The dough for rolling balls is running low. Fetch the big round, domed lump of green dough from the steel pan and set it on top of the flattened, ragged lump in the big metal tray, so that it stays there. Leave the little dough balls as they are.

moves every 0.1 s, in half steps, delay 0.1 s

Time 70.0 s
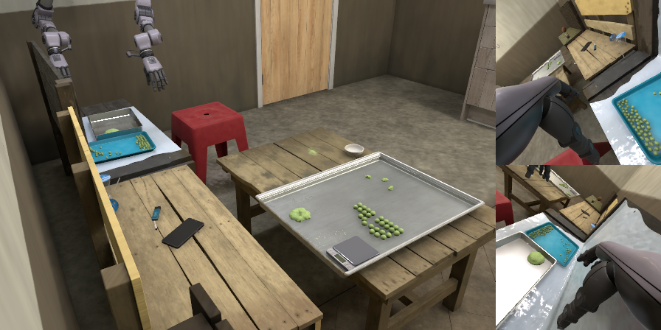C528 R267638759500600500553500415096t515488623i526605624m505606625r484606622l460602603e212575847 L383641734500600500447500585096t515512623i526395624m505394625r484394622l460398603e360573834

hold
B502502498
B507507493
B513514486
B520521479
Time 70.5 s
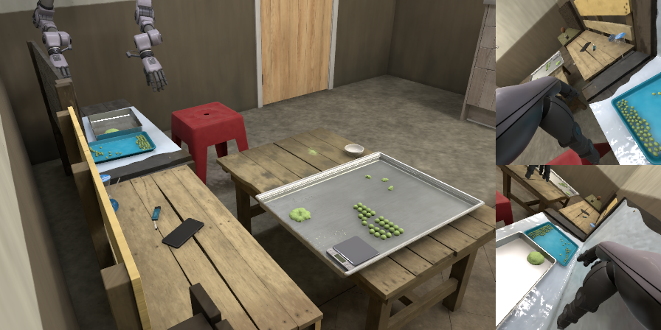C528 R267638759500600500552500414096t515488623i526605624m505606625r484606622l460602603e214575848 L383641732500600500448500586096t515512623i526395624m505394625r484394622l460398603e361573833

B526527473
B532533467
B537538461
B541541458
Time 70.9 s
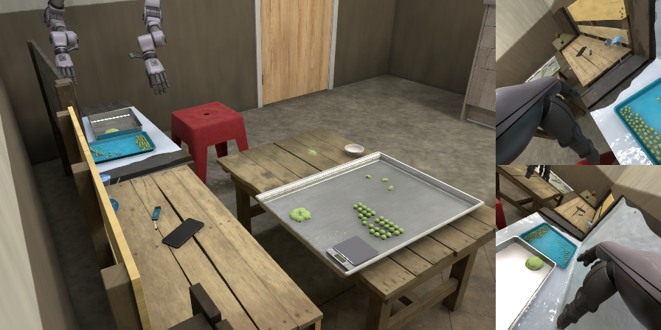C528 R275638759500600500544500410096t515488623i526605624m505606625r484606622l460602603e228575851 L388641721500600500456500590096t515512623i526395624m505394625r484394622l460398603e374573825

B544544455
B547547452
B547547452
B549548450
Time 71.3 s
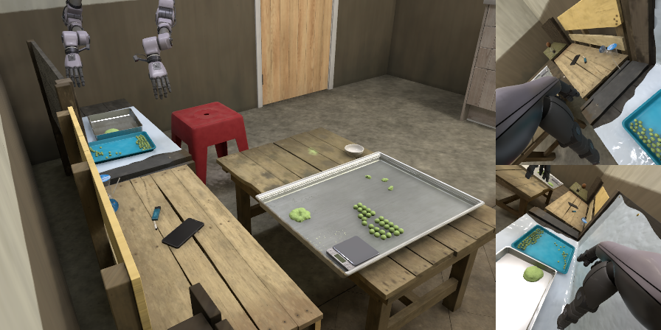C528 R288638756500600500531500405096t515488623i526605624m505606625r484606622l460602603e252575855 L395641704500600500469500595096t515512623i526395624m505394625r484394622l460398603e393573809

B548547451
B545545453
B542543456
B539539460
